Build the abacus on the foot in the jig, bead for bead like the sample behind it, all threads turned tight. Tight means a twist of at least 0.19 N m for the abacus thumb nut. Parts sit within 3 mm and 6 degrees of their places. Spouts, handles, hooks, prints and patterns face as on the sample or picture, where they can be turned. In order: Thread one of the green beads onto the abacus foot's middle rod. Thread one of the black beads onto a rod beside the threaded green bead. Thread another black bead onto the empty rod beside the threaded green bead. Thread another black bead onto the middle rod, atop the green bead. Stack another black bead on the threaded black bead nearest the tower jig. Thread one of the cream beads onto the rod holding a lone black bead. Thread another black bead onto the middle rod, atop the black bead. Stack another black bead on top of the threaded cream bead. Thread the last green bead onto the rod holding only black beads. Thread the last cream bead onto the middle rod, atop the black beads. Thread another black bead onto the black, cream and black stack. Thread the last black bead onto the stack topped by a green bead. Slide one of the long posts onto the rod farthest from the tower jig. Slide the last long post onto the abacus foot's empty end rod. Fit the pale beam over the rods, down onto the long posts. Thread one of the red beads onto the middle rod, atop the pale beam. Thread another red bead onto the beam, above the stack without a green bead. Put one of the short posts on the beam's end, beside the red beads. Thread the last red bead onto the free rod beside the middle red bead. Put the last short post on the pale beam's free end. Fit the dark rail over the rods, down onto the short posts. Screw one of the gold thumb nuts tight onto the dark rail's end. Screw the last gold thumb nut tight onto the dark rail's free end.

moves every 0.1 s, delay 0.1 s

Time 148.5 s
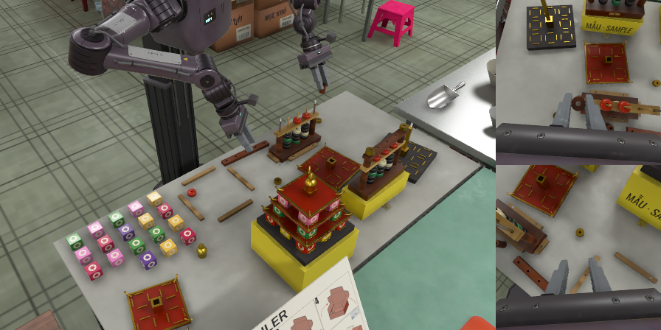C543 R500715504545589494486500401031e400628490 L562697560533587462424500436020e561616655

R456523479500484502500e466511524 L492505493499501500500
R454525479499483502500e473499520 L498506499
R455525481499483501500e480493515
R455525484499484501500e488489509
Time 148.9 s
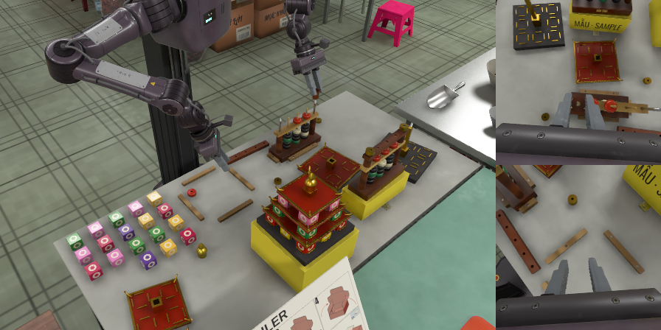C543 R484724495544590504507501400031e382638502 L558699556531587461422500437020e561616649

R456523488499487501500
R460520492500490501500e494492505
R469516495500494501500e497491503
R478511498
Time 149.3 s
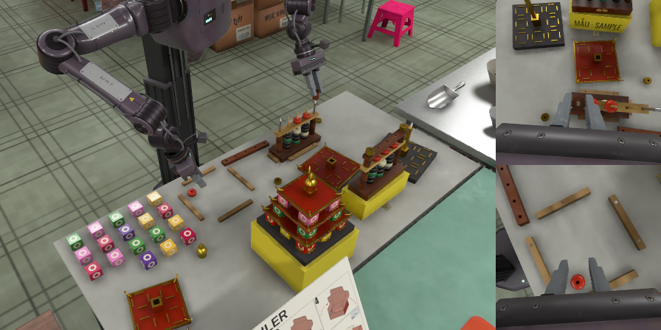C543 R465735488541590512529500404031e376633506 L558700556531587461422500437020e561616649

R489505501499499500500
R497501502
R499499502500500500500
R499499501
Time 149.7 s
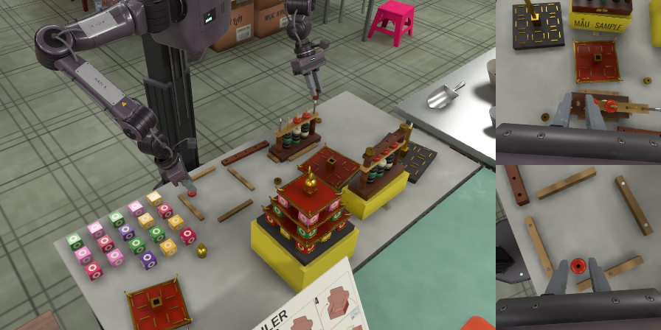C543 R457739487540591514533500406031e375632508 L558700556531587461422500437020e561616649

hold
hold
R501499502
R502499503 L500500503
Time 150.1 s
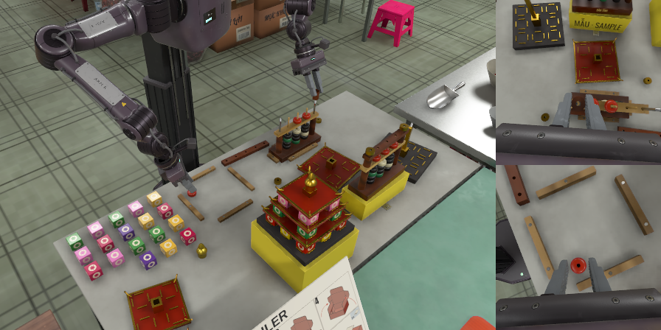C543 R457739487540591514533500406031e375632508 L558700556531587461422500437020e561616649

hold
hold
hold
L500501501
L500503501
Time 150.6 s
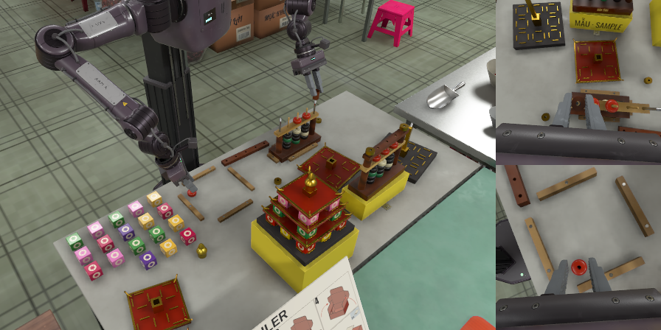C543 R457739487540591514533500406031e375632507 L558700556531587461422500437020e561617650

L500504502
L500503502
L499503502
L499503501
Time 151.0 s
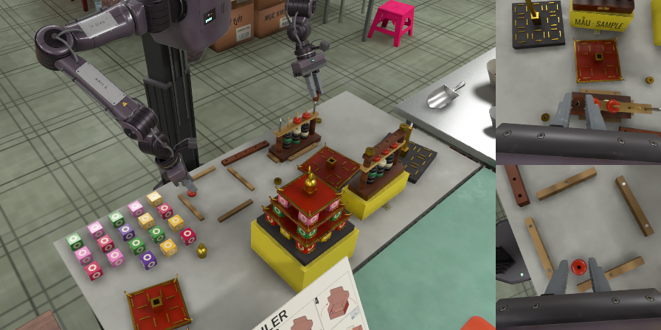C543 R457739487540591514533500406031e375632507 L558702556531587461422500437020e561617650

L499502501
hold
hold
hold
R499500501500500500515 L500501503498501500500
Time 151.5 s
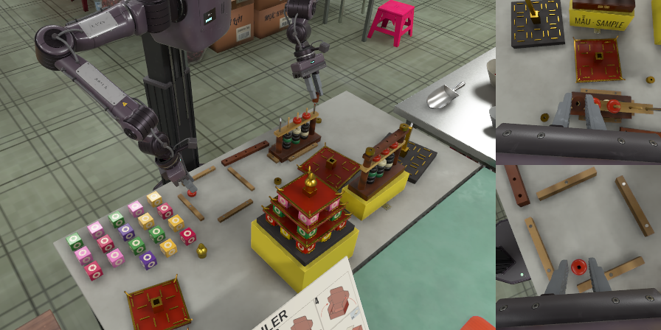C543 R457739487540591514533500406031e375632507 L558703556531587461422500437020e561618649

R499502501 L500503504496502501500
R500504502 L500505504496502501500
R500506502 L500505502
R500508501e508498491 L500506502
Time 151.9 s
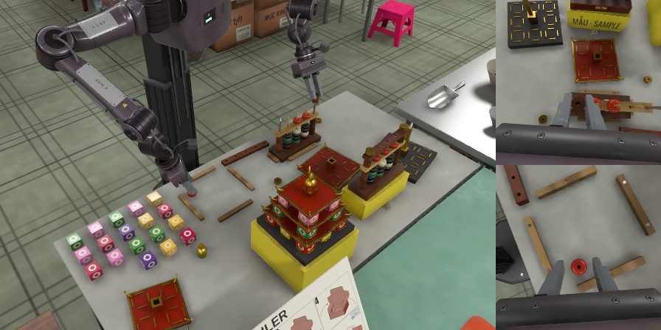C543 R457740487540591514533500406046e376632507 L558704557530585456421496439020e561620654

R499509501e509496491 L500508502
R499510501e509497491 L500514501503499499500
R500510501e510498491 L500520500505498499500
R500507501 L499520500504498499500
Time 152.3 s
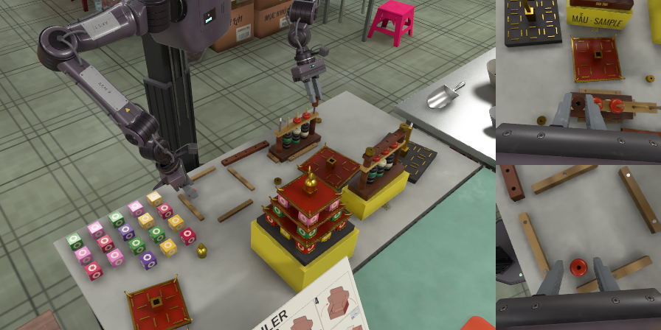C543 R457745487540591514533500406046e379631504 L558709556530585458421497439020e562622652

L499515501
L500507502
hold
L499499501
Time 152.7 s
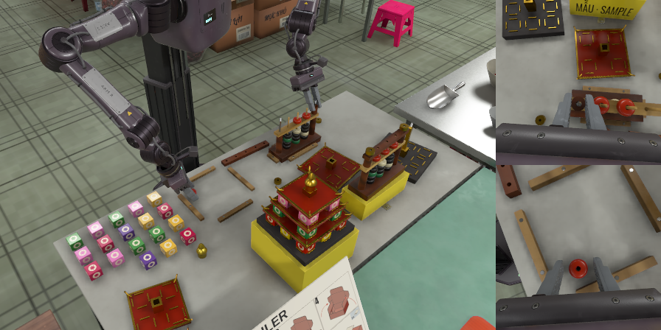C543 R457747487540591514533500406046e381631502 L558715556532587462422500437020e561625648

hold
hold
hold
R500499501500500500460 L499499502500500500510
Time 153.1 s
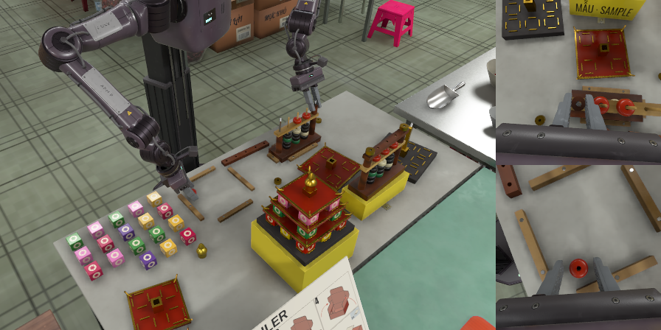C543 R457747487540591514533500406046e381631502 L558715556532587461422500437020e561625647

R500499501500500500460 L499499502500500500506
R500499501499500500460
hold
R500499502500500500468
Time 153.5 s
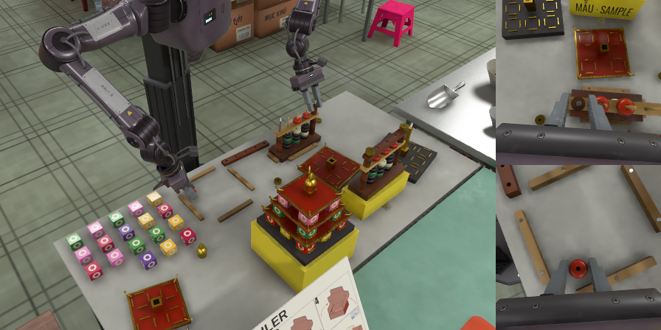C543 R457747487540591514533500406027e381631502 L558715556532587462422500437026e561625647

hold
hold
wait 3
R502488501 L498490503
R507477502500502500500 L496481506
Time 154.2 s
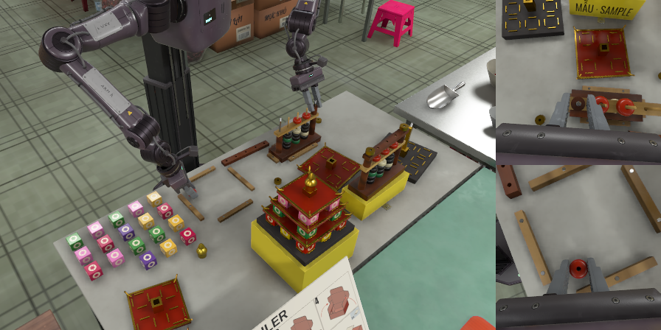C543 R457747487540591514533500406027e381631502 L558715556532587462422500437026e561625647

R519469506500506500500 L492479515
R531466509500510500500 L489484523
R539468511500514500500 L492498531
R543471511500516500500 L499514534e500503528
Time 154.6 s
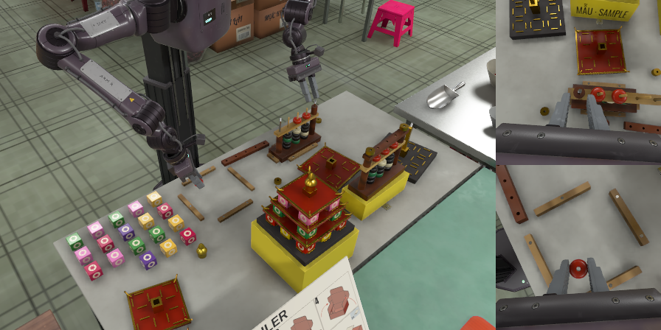C543 R465735489541591510524500403027e378630505 L554708562532587461422500437026e561621653

R545474512500517500500 L509528528
R545476513500517500500 L519534519
R545478514500517500500 L524533510
R544479515500518500500 L523528503
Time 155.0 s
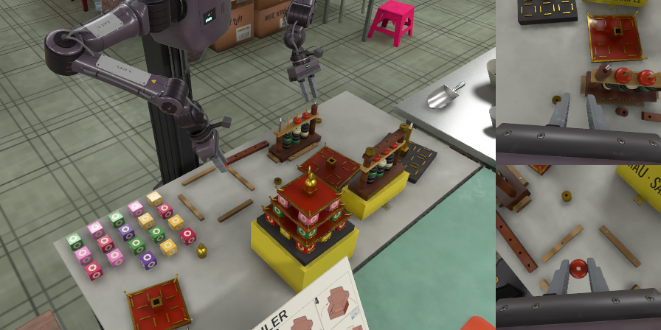C543 R485723494542591500500500400027e386631498 L558718573532587462422500437026e562625664

R544479516500518500500 L518520500
R544480517499517499500 L512512500
R544481519499517499500 L506505501
R543482521500518500500e574489486 L501501501
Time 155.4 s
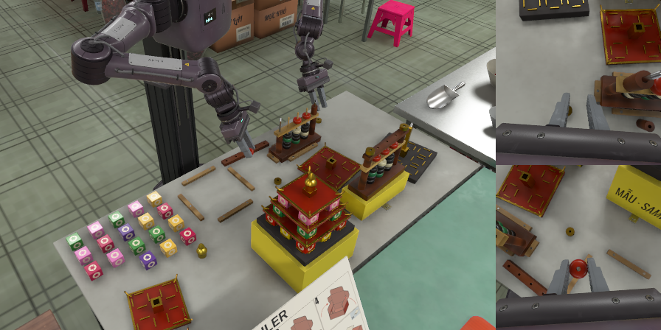C543 R504715500541591489474500404027e407631487 L567728573531587462422500437026e562630665

R543483523500518500500e578487494
R542484524500518500500
R540486528500517500500
R538487533500517500500e576480521
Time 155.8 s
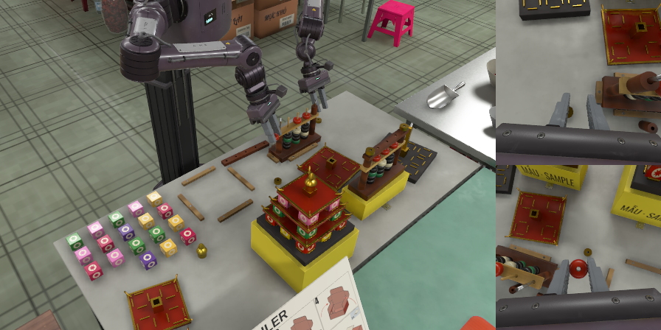C543 R524708509536591478449500414027e439627484 L567728573531587462422500437026e562631665

R532490538500517500500e573469531
R524493542500517500500e565468538
R509499542500514499500e550475537
R496505538500510499500e536481533
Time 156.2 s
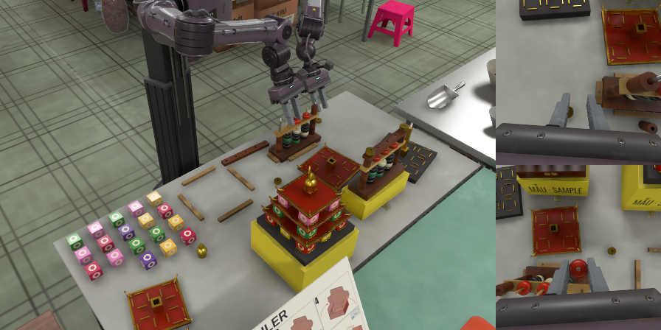C543 R537704522530591471431500427027e470616497 L567728573531587461422500437026e562630665

R488507526501505500500e520484523
R486506515501502500500e510487515
R491504507e504495506
R496501502e502500502
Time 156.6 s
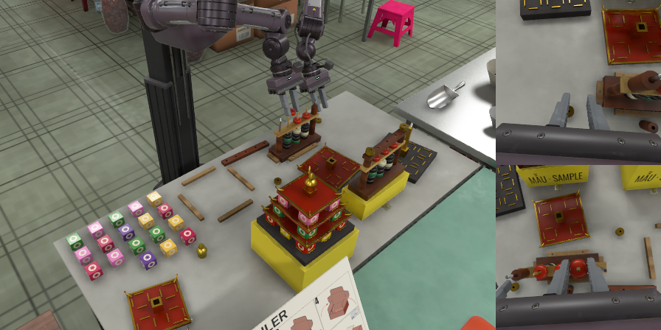C543 R536706536527590467423500436027e480608507 L567728574531587461422500437026e562630665

hold
hold
hold
hold
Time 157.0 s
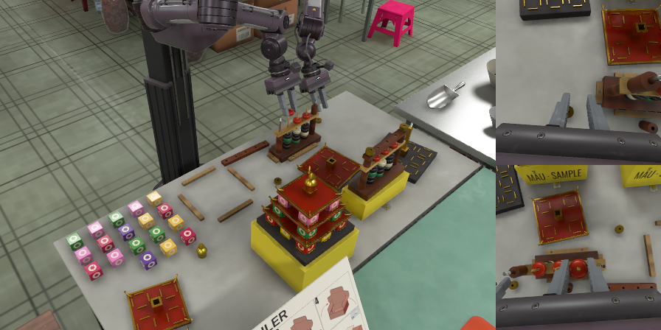C543 R535707537527591467423500437027e480607508 L567728573531587461422500437026e562630665

R498500500
R497500499 L498499499
hold
hold
hold
